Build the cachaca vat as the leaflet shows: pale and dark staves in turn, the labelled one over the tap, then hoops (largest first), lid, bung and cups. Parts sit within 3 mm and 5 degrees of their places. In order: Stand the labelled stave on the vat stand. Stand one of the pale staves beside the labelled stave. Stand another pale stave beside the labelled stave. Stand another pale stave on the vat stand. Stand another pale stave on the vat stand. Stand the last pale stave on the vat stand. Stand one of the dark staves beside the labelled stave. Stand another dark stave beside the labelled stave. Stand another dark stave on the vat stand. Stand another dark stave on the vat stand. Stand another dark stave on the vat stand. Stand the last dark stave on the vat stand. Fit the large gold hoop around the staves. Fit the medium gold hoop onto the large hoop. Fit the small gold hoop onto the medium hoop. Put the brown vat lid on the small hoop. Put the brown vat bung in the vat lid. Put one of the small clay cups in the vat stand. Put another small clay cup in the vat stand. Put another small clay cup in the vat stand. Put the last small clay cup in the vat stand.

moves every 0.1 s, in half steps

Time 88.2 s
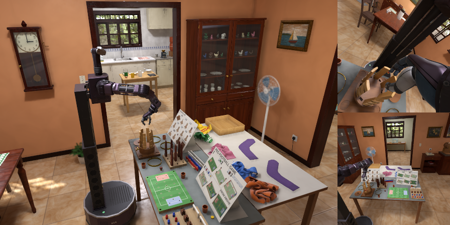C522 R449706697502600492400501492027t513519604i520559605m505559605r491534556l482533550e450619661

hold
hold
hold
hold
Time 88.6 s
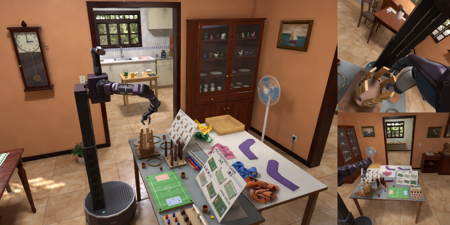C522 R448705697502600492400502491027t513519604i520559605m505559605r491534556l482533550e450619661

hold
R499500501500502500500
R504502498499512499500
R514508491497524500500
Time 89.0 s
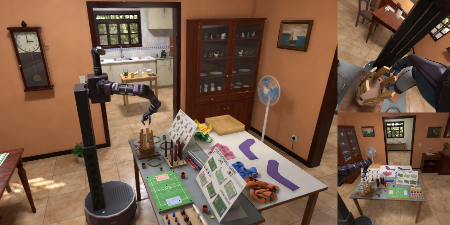C522 R449706697502600491400502497027t513519604i520559605m505559605r491534556l482533550e450620660

R526514484497542500500
R533520479497558500500
R539522476497570500500
R539522476496576502500
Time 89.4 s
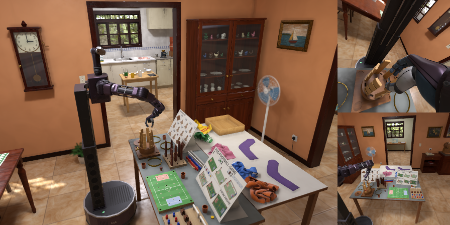C522 R457710692497599489407501538027t513519604i520559605m505559605r491534556l482533550e449624654

R539520479496578502500e485534452
R539520479497578503500e483530454
R536520476497578503500
R536518476497578503500
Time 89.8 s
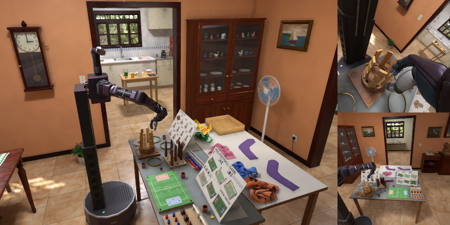C522 R465714688488599490441501581027t513519604i520559605m505559605r491534556l482533550e446629646

R535518478497580503500
R535520478499580504500
R533520479499578504500
R535520478500578503500
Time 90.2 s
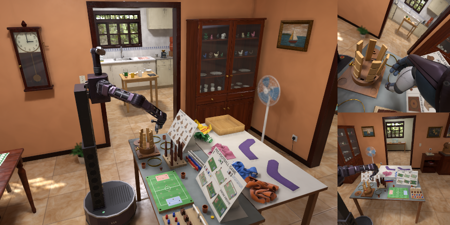C522 R472719684481598497493501600027t513519604i520559605m505559605r491534556l482533550e442632638

R535518478502578504500
R533520477502580504500
R533520477503580503500
R533522477503578503500
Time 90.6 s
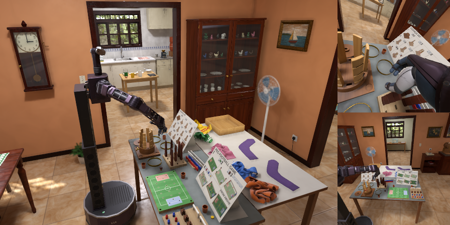C522 R480723679480597510547501588027t513519604i520559605m505559605r491534556l482533550e438634631

R536524476503576503500
R536526476503574503500
R533524479503566500500
R526524484501552499500
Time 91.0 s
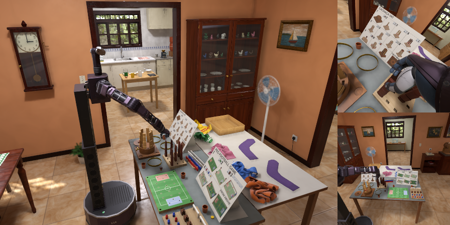C522 R488728674485597521583500555027t513519604i520559605m505559605r491534556l482533550e436637629

R517524491501532499500
R510524496500516500500
R504514498
hold
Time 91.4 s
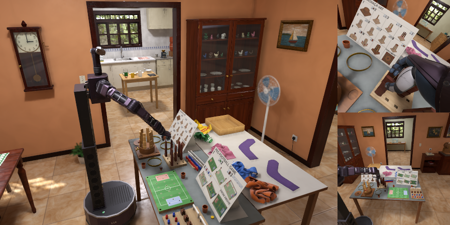C522 R490732673488597523589501546027t513519604i520559605m505559605r491534556l482533550e436641631

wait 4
R497498503
hold
hold
hold
R499512501
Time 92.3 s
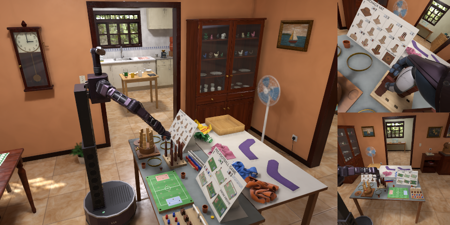C522 R490732673488597523589500546027t513519604i520559605m505559605r491534556l482533550e436641631

R500524503
R499530504
R499526504
R499516501
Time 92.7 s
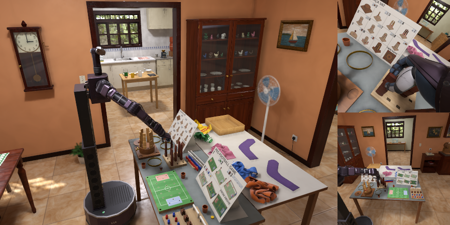C522 R490737673487597523589501546027t513519604i520559605m505559605r491534556l482533550e435646633

R497504500
hold
hold
hold
Rt500506501i499497500m498496501
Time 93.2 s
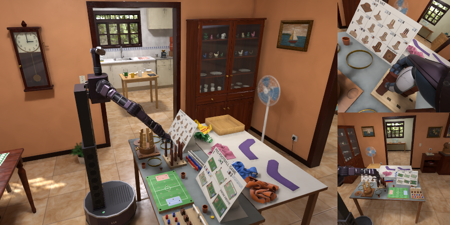C522 R490738673488597523589500546027t513519604i520559605m505559605r491534556l482533550e435647633

Rt500509500i499493498m498493497
Rt501510499i499493498m499493497
Rt502512498i499493498m500493497
Rt502512498i499495499m500494498
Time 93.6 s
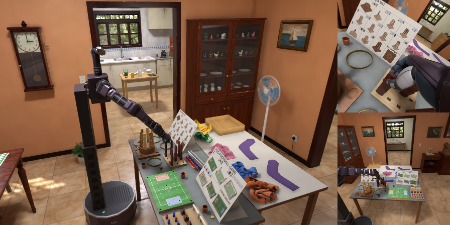C522 R490738673488597523589500546009t514530604i518551603m503551602r491534556l482533550e435647633

Rt502511498i499495499m500494498
Rt501512497i500495499m501494498
Rt501515494i500494498
Rt500516494
Rt500515494
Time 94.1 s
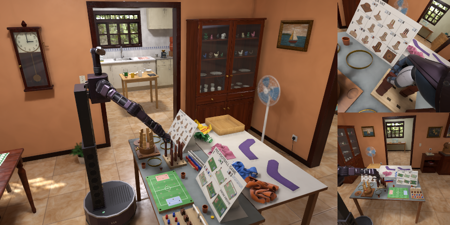C522 R490738673488597523589500546004t515534604i518551604m504549603r491534556l482533550e435647633

Rm500494497
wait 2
R499490501
R499480501
R499468501
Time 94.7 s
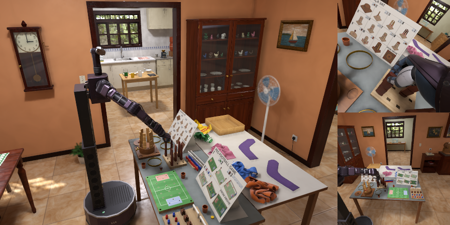C522 R490737673488597523589500546004t515534604i518551604m504549602r491534556l482533550e435645633

R496464502
R497474503
R499488501
hold
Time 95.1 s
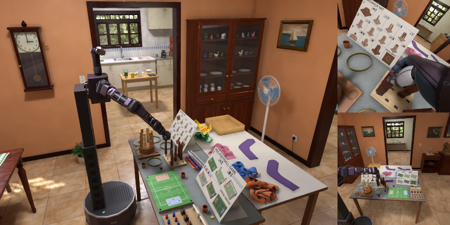C522 R490732673488597523589500546004t515534604i518551604m504549602r491534556l482533550e436640631

hold
hold
R477494501501502499500
R453490497
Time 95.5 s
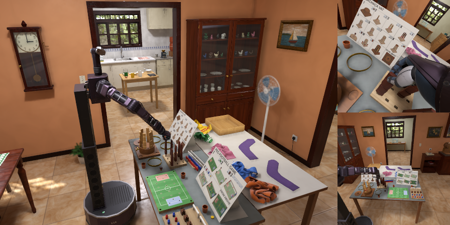C522 R489732673488597523589500546004t515534604i518551604m504549602r491534556l482533550e435640630

R425488492500504500500
R405486490500504500500
R387482489500508500500
R378480489500510500500
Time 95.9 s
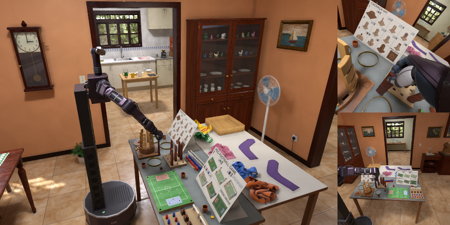C522 R471729671489597523591500542004t515534604i518551604m504549602r491534556l482533550e428636617

R375482489501514501500
R374482490501518501500e444486449
R374480499501520501500
R380480513501522501500
